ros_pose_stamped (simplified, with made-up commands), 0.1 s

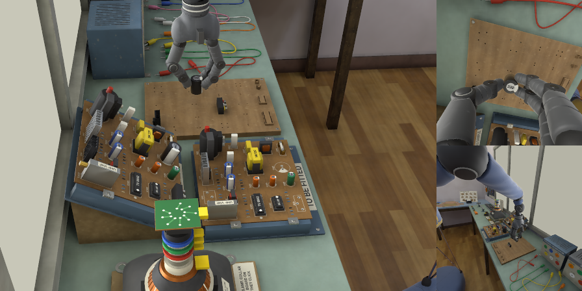R 843 -179 855, 0 0 -100, -90 -43 0, 19, tips 0 -21 177, 15 20 178, -15 21 178. Base. Camera 624 946 1591, 11 -76 -64, -99 -16 3
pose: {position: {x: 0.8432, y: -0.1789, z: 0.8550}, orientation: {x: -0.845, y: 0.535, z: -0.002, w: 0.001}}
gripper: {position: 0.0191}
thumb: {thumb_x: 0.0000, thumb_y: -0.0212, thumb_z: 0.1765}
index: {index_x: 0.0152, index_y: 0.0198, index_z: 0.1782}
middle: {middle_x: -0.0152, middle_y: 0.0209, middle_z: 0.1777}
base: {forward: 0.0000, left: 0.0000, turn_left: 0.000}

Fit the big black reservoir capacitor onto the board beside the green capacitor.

pose: {position: {x: 0.8114, y: -0.1496, z: 0.8765}, orientation: {x: -0.775, y: 0.631, z: 0.000, w: -0.001}}
gripper: {position: 0.0042}
thumb: {thumb_x: 0.0000, thumb_y: -0.0117, thumb_z: 0.1730}
index: {index_x: 0.0152, index_y: 0.0124, index_z: 0.1757}
middle: {middle_x: -0.0152, middle_y: 0.0144, middle_z: 0.1758}
